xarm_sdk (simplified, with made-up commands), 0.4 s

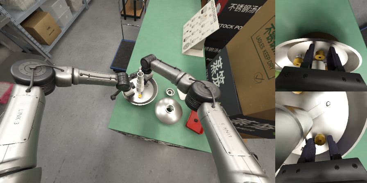R 617 -11 77, -13 14 -98, 72 69 0, 33. L 515 72 77, 10 -17 -98, 87 49 0, 33. Base. Camera 221 4 716, 43 3 -90, 6 -100 0
right.set_servo_cartesian([616.5, -11.2, 76.6, 179.9, -10.9, 133.6])
right.set_gripper_position(296)
left.set_servo_cartesian([515.2, 72.1, 77.0, 179.9, 11.1, 119.6])
left.set_gripper_position(302)
base.move(0.0, 0.0, 0.0)

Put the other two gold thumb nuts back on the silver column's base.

right.set_servo_cartesian([616.7, -11.4, 76.9, 179.9, -10.9, 133.6])
right.set_gripper_position(0)
left.set_servo_cartesian([515.3, 71.9, 77.2, 179.9, 11.1, 119.6])
left.set_gripper_position(4)
base.move(0.0, -0.1, 0.0)
